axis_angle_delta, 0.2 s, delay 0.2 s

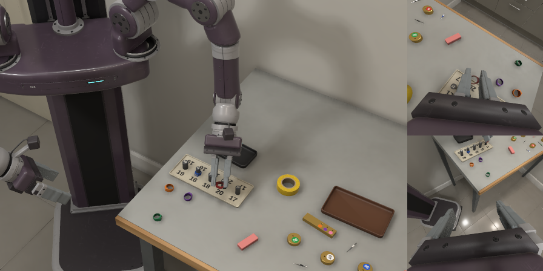R 425 -37 145, -11 67 -73, 92 35 18, 94. L 404 369 70, 65 -18 -74, -27 -96 0, 21. Camera 1432 192 1283, -70 9 -71, 14 99 0

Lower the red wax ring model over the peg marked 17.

right position: 0.1 0.2 0.0; rotation: -0.58 -0.81 -0.06 0.1
left position: -0.9 5.0 -0.6; rotation: 0.02 0.10 -0.99 0.8; gripper: 1.9
